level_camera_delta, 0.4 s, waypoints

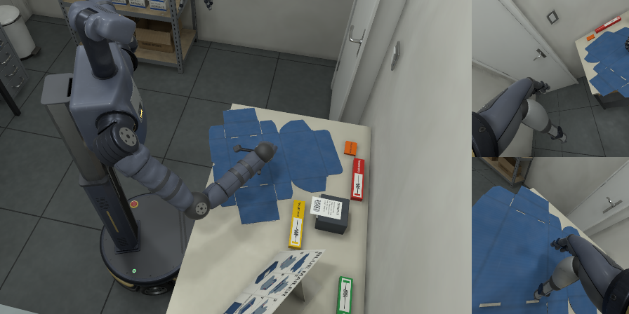R 119 1365 971, 0 100 0, 21 0 98, 96, tips 15 -12 123, 21 106 124, 4 106 125, -13 107 122, -28 104 102. L -154 965 1436, -2 100 3, -99 -1 -13, 96, tips 15 12 123, 21 -106 124, 4 -106 125, -13 -107 122, -28 -104 102. Base. Camera 1437, 1 81 59, 100 -1 0

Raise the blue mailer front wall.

R500500500t500500500i500500500r500500500l500500500 L583617488514515504500 B500500500
